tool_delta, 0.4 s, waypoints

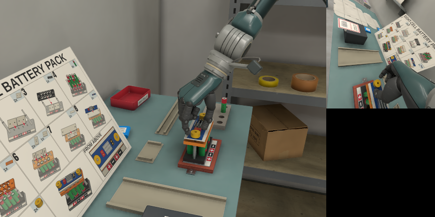R 83 404 720, 0 100 1, -88 1 -47, 20, tips 15 22 124, 15 71 125, 6 44 74, -10 40 66, -21 39 60. Base. Camera 517, 0 44 90, 100 0 0

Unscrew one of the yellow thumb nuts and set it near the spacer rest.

R500501500500500546500t500500500i500500499m500500500r500500500l500500500 B500500500
